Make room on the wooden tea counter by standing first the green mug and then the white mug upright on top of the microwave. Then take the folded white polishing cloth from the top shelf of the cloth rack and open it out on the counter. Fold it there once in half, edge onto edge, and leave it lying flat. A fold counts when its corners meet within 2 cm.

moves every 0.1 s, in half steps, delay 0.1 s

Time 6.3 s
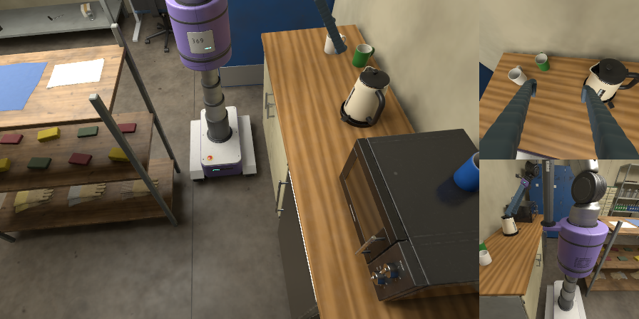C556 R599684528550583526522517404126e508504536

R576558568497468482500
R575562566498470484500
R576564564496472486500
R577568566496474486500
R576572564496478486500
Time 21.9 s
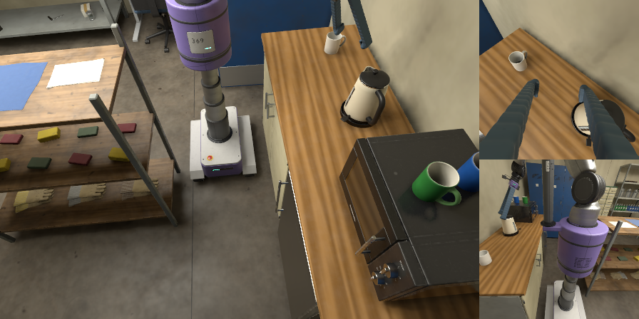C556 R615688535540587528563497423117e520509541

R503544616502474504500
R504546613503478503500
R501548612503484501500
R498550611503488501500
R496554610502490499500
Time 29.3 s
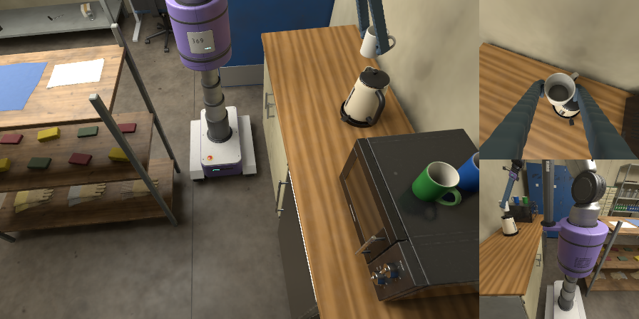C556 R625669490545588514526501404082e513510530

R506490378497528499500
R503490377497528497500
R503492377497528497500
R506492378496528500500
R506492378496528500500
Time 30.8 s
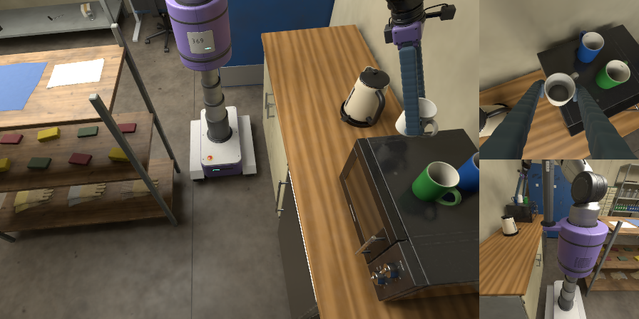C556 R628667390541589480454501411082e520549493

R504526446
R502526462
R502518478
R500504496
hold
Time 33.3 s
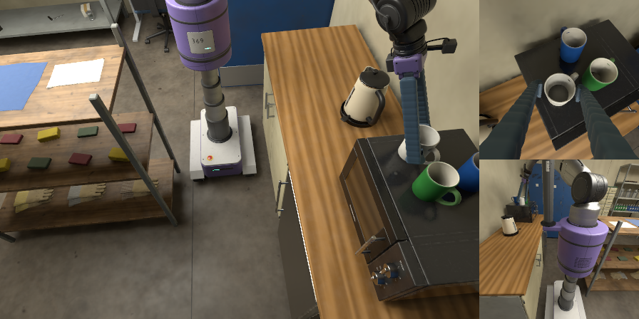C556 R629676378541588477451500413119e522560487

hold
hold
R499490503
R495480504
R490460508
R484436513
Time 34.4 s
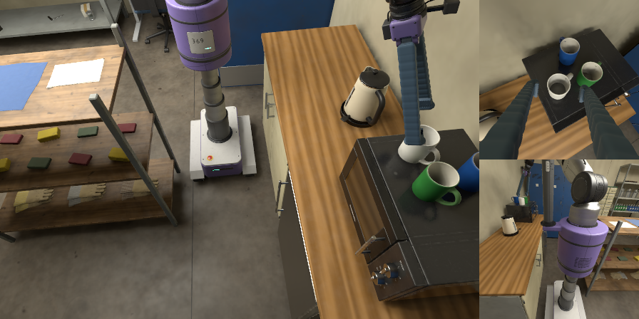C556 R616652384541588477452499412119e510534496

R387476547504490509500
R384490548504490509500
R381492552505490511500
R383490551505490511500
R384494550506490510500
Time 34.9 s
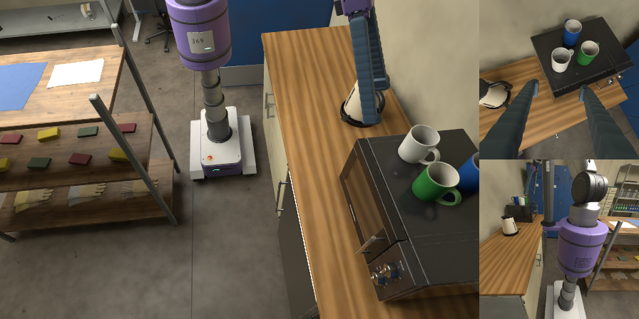C556 R585647397538591481459497409119e492514506

R382494549507490512500
R382494549505490513500
R384494550505490511500
R383496551505490511500
R381496547505490511500
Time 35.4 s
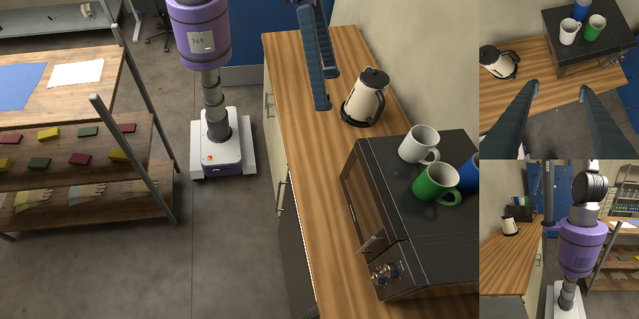C556 R553646410533593486468497405119e476501516

R383498546505490511500
R384498548505490511500
R384498548505492511500
R383500546505492511495
R383502546505490511500
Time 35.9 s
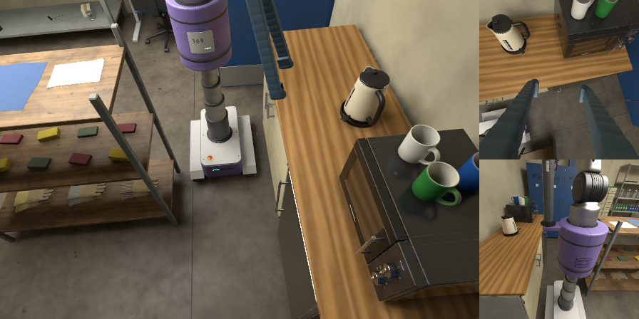C556 R521646423528595489476496403119e463493525

R381502547505490511490
R381502547505492511500
R384504548505492511495
R383504546504492509500
R380506545504492509494
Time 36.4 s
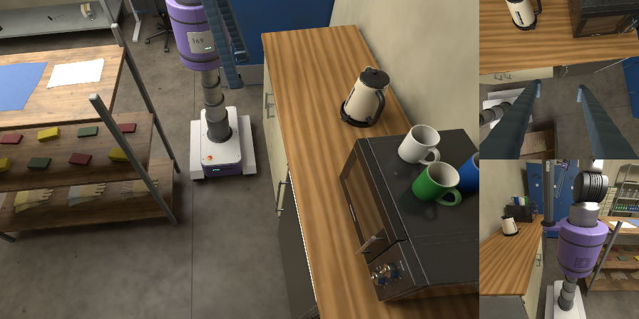C556 R489648436523597493484497401104e451487534

R380506545503492512500
R383506546503492512495
R383506546505492511500
R380508545505492511495
R381508543504492509500
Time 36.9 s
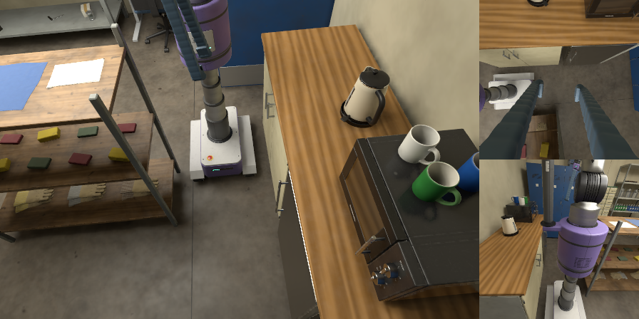C556 R457650448518598496491497400089e441484542

R383508546504494509495
R381508547503494512500
R380508545503492512494
R382506545505492511500
R380508545505492511495
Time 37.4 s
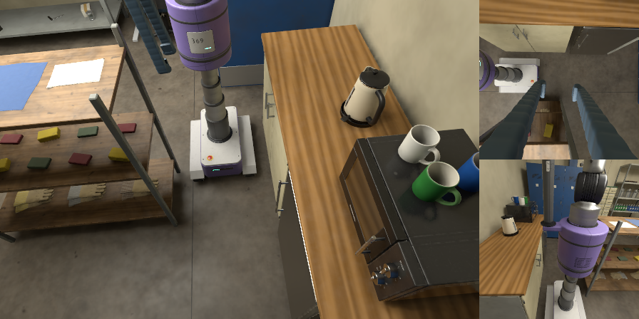C556 R425653461513599498498498400077e431483547

R378510546503492512500
R380508545503492512495
R380506545505492511500
R379508543505492511494
R379510543505492511500
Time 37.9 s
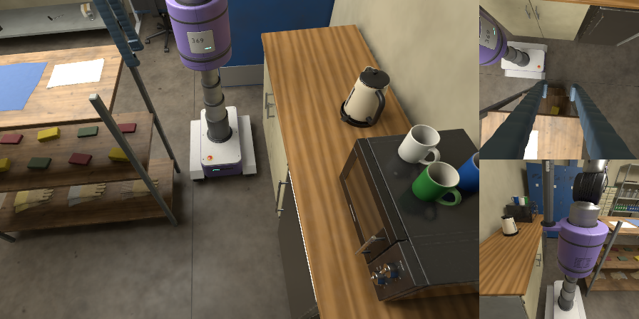C556 R393655474508600500505499400062e422483550

R380512545503492512493
R381520543503492512500
R406520530
R453510511503498507500
R487500501
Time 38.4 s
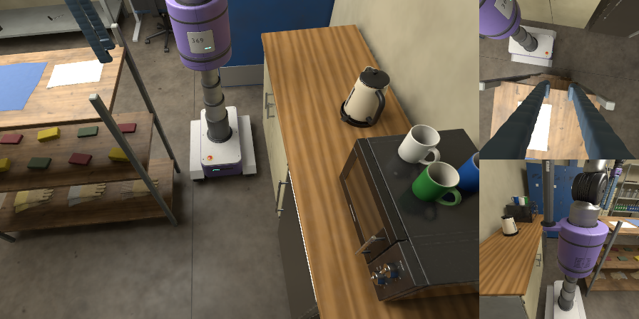C556 R366660484503600501511501401054e412485549

hold
hold
hold
hold
hold
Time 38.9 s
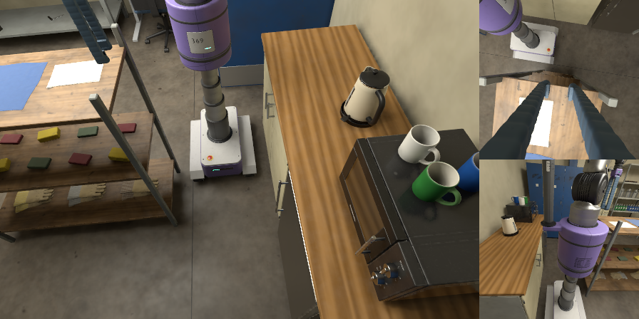C556 R365660484501600502511502401054e413485549

R496498502
hold
hold
hold
R463518511501498502500
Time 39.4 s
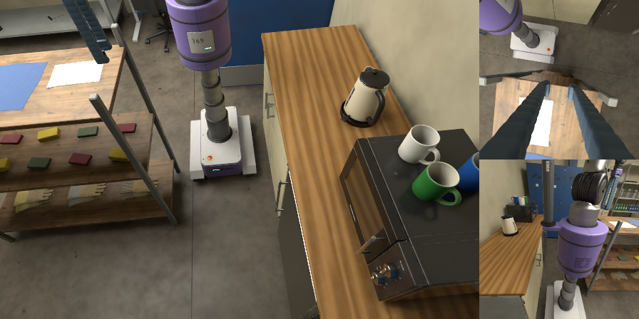C556 R365660484501600502511502401054e413485549

R429540521
R416554522
R423558519
R439558515
R447554509
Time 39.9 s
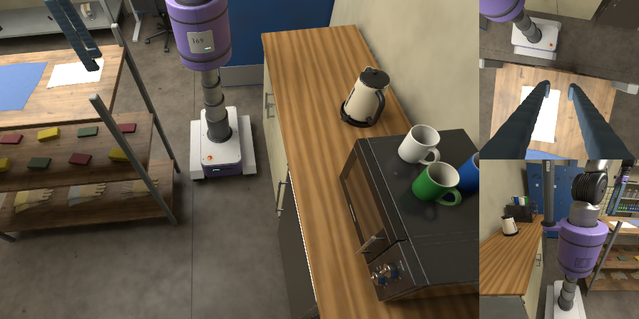C556 R346675488501600502512502401054e397493542

R462540507
R478522505
R491506504
hold
hold
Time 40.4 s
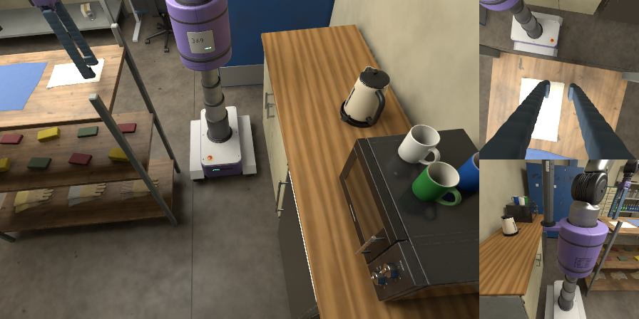C556 R340681489500600502512502401054e391496539

hold
hold
R501498502
R502498504
R503498503
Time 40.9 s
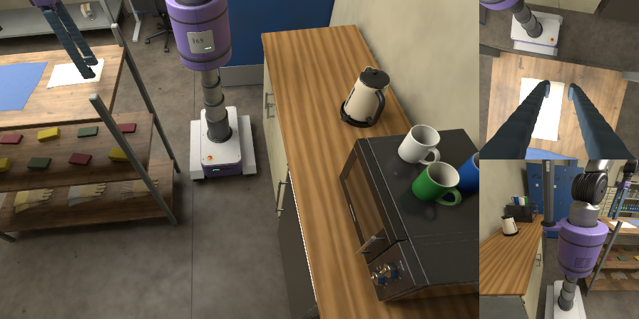C556 R340681489500600502512502401054e392496539

hold
hold
hold
R497502508500502500500
R492510516
R488520524500504500500
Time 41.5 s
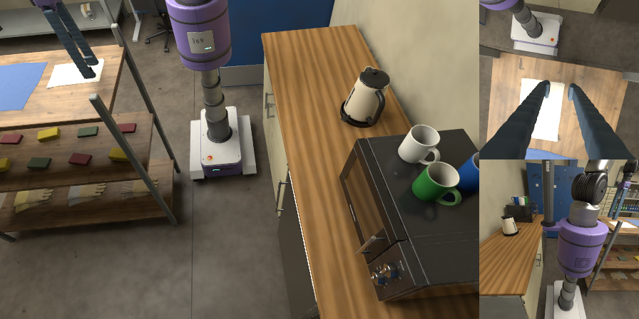C556 R340682490500600502511503401054e391496539

R487524527500506500500
R492522518
R497518508500502500500
R499510503
hold
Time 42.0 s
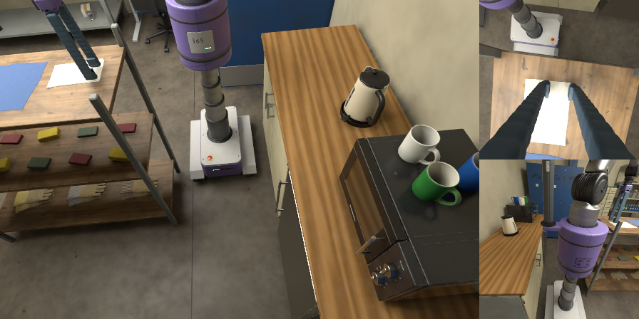C556 R338688495500600502508502400054e387498538

hold
hold
R500500500
R500504500
R500506500
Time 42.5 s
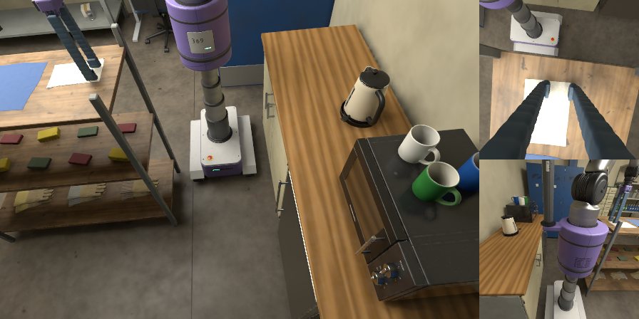C556 R338689495500600502508502400054e386498538

R501504502
R499504503
R498504501
R500504500
R500504500
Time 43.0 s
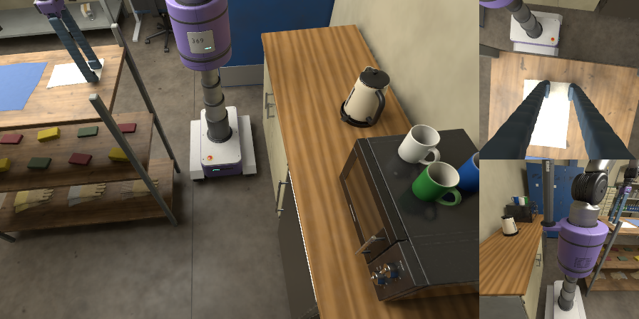C556 R337691495500600502508502400054e385499537

R501504502
R501498502
hold
hold
hold
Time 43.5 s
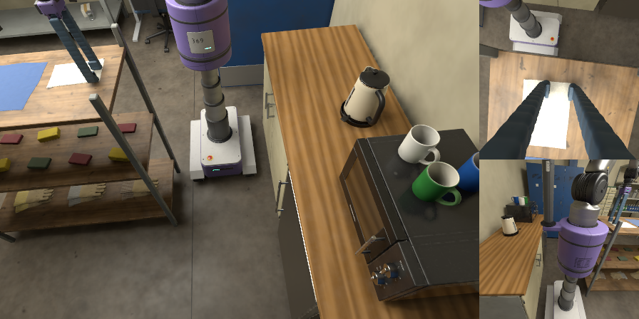C556 R338691495500600502508502400054e385499537

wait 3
R499502503
R499506503
R501506502
hold
hold
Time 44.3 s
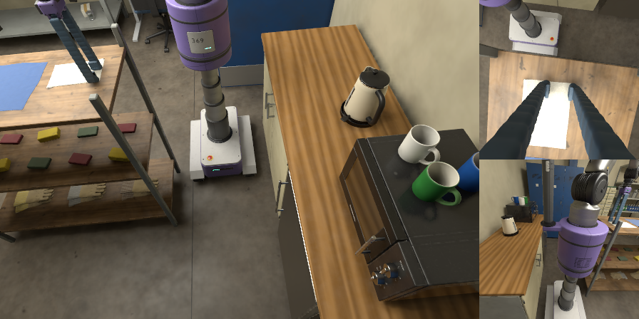C556 R338691495500600501508501400054e385499537

R501508502
R501510502500500500500
R500510504500500500509
R499510507
R500510511502500499514
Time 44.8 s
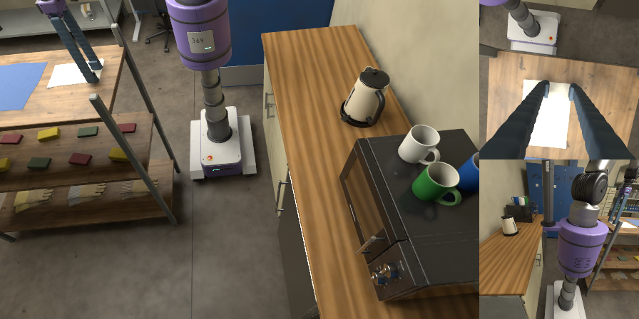C556 R337691495500600500508500400062e385499538

R501510513
R501508513502500499510
R501510513
R498508512502500499510
R499510513
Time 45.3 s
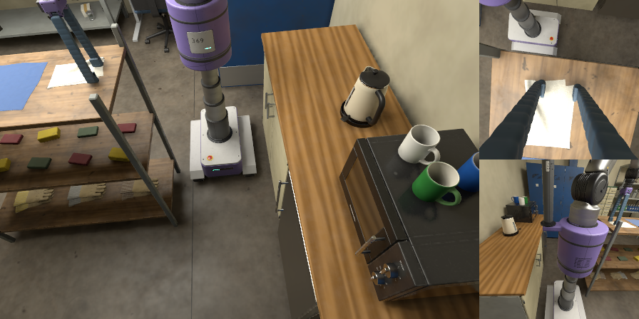C556 R337692498500600500508500400090e385499539

R500508511
hold
hold
hold
R499494503
R498488505
